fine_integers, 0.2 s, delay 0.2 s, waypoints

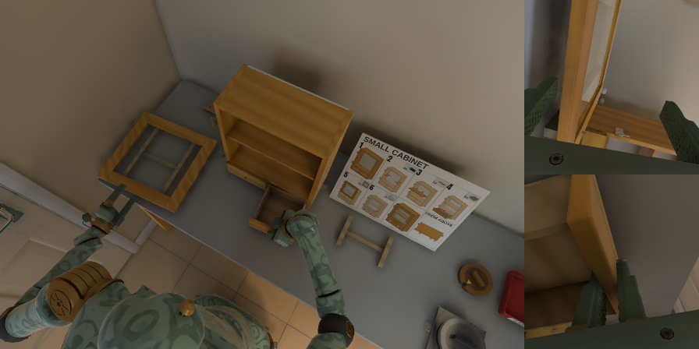R 474 -15 78, -6 45 -89, -100 -9 2, 12. L 321 514 78, 99 9 -13, 13 1 99, 103. Base. Camera 207 -136 1181, 36 21 -91, 50 -86 -1
47429,-1525,7826,-20616,18819,5126,1166,32073,51423,7803,12585,13733,12050,10270,0,0,0

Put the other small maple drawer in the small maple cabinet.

48348,-1354,7858,-20434,18946,4976,0,32086,51319,7888,12588,13731,12053,10270,13,-6,0
